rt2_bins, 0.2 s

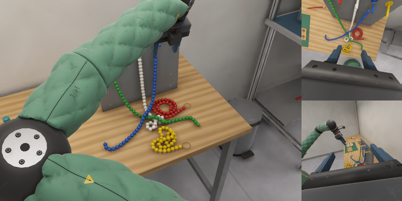R 603 -442 529, 48 87 -7, 88 -48 3, 110. L 711 -38 399, 31 -14 -94, -40 -92 0, 60. Camera 236 500 859, 52 -51 -68, -72 -69 -3

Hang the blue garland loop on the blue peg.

1 128 128 128 128 128 128 0 128 128 128 128 128 128 115
